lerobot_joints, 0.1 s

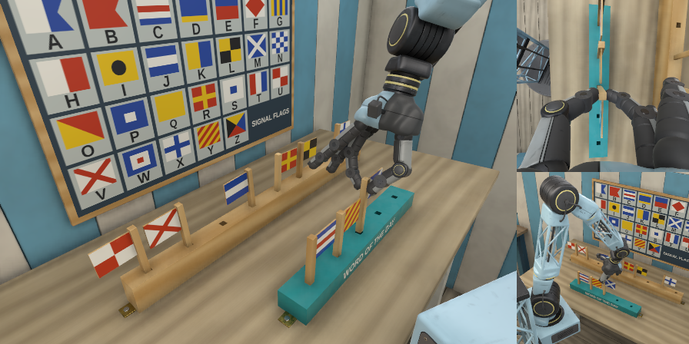R joints 28 7 27 137 24 44 -43, 450 81 161, -8 35 -94, 92 39 7, 6, tips 0 -17 175, 30 108 170, 0 12 177, -30 95 176. Torso joints 506. Base. Camera 8 474 476, 83 -31 -46, -37 -93 -4
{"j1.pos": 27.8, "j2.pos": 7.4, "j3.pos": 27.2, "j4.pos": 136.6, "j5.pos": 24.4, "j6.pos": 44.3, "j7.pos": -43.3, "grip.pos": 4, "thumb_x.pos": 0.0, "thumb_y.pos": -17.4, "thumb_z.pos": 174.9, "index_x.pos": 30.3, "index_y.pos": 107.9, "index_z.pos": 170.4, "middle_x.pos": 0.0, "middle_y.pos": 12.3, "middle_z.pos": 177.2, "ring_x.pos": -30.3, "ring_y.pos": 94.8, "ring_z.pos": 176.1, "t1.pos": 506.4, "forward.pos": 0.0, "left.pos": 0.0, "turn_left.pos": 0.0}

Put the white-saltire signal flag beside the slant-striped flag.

{"j1.pos": 27.6, "j2.pos": 8.3, "j3.pos": 27.2, "j4.pos": 136.8, "j5.pos": 24.3, "j6.pos": 43.2, "j7.pos": -43.4, "grip.pos": 0, "thumb_x.pos": 0.0, "thumb_y.pos": -5.1, "thumb_z.pos": 170.1, "index_x.pos": 30.3, "index_y.pos": 108.1, "index_z.pos": 170.0, "middle_x.pos": 0.0, "middle_y.pos": -7.7, "middle_z.pos": 168.3, "ring_x.pos": -30.3, "ring_y.pos": 95.6, "ring_z.pos": 176.0, "t1.pos": 506.4, "forward.pos": 0.1, "left.pos": 0.0, "turn_left.pos": 0.0}
